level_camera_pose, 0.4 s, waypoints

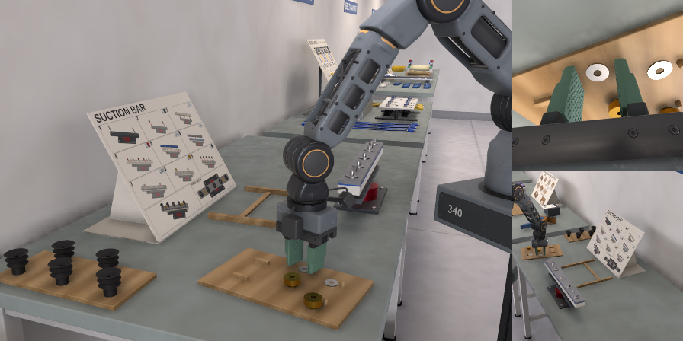R 88 388 802, 0 100 0, 73 0 -69, 36. Base. Camera 416, 0 27 96, 100 0 0
R522597450500600500573500431036 B500500500

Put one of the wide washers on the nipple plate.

R522600450
